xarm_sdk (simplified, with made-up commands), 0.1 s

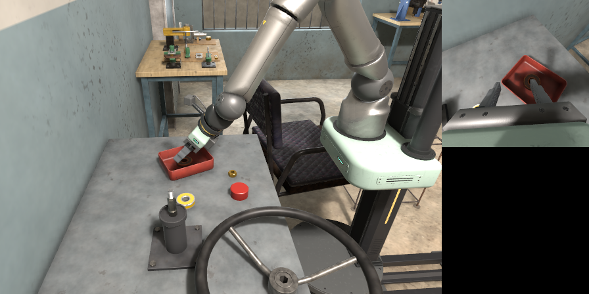R 618 92 92, 58 -26 -77, -40 -92 1, 64. Base. Camera 566 852 589, -6 -84 -54, -100 8 0
arm.set_servo_cartesian([617.9, 92.0, 91.7, 179.5, -39.7, -23.5])
arm.set_gripper_position(493)
base.move(0.0, 0.0, 0.0)

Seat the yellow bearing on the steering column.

arm.set_servo_cartesian([616.2, 139.9, 95.7, 180.1, -39.6, -14.4])
arm.set_gripper_position(539)
base.move(-0.2, 0.0, 0.0)
